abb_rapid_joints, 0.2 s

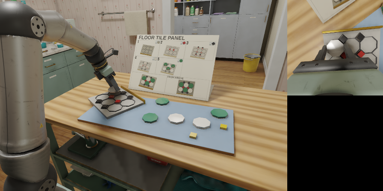R joints -3 12 17 103 -24 53 59, 546 98 62, 32 -17 -93, -47 -88 0, 57. Torso joints 331. Camera -94 -420 411, 78 43 -45, 46 -89 -7
MoveAbsJ [-2.8,12.0,16.8,103.2,-23.6,52.8,59.0], vmax, fine, tool0;
g_MoveTo 56.7;
Set_torso [331.3];

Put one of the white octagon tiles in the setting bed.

MoveAbsJ [-3.1,12.6,16.5,104.4,-24.4,51.1,60.0], vmax, fine, tool0;
g_MoveTo 37.1;
